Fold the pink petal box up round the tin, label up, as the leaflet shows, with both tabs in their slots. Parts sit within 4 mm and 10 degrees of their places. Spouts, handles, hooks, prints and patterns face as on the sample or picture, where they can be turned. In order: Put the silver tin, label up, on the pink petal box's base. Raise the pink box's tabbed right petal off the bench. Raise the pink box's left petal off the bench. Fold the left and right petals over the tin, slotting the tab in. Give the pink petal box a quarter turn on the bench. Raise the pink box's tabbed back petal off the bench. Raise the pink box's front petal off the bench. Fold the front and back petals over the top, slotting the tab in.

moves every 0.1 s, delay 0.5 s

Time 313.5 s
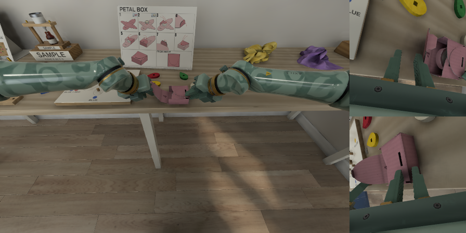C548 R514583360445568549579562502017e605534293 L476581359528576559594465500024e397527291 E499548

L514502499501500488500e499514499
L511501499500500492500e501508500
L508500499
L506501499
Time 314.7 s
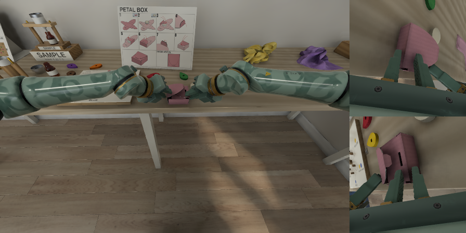C548 R514583360445568549579562502017e605534293 L494581359550564559579438500024e402538295 E499548

hold
L501500500
hold
L501500500
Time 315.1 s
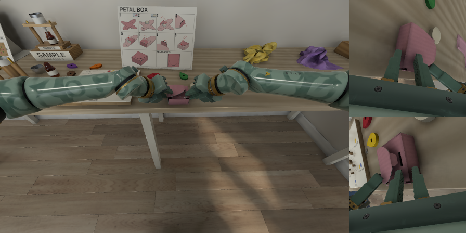C548 R514583360445568549579562502017e605534293 L495581359550564559579438500024e402538295 E499548

hold
L501501500
hold
L500502499
hold
L500502500
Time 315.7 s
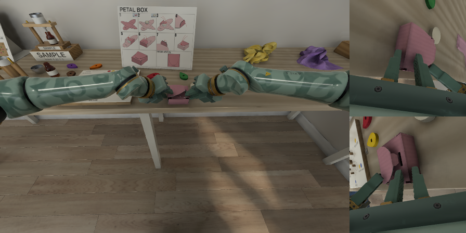C548 R514583360445568549579562502017e605534293 L495581359550564559579438500024e403539295 E499548

L501502500
L501502500
hold
hold
